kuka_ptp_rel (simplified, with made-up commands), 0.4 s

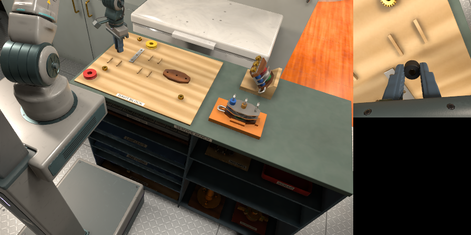R joints -16 44 -13 109 18 29 17, 543 52 874, 0 -1 -100, 44 90 0, 22. Torso joints 586. Base. Camera -315 -535 1585, 62 20 -76, 38 -92 7

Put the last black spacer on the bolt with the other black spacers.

PTP_REL {A1 9.24, A2 -3.62, A3 -1.68, A4 3.73, A5 1.12, A6 -0.06, A7 -3.25}
GRIP(0.2)
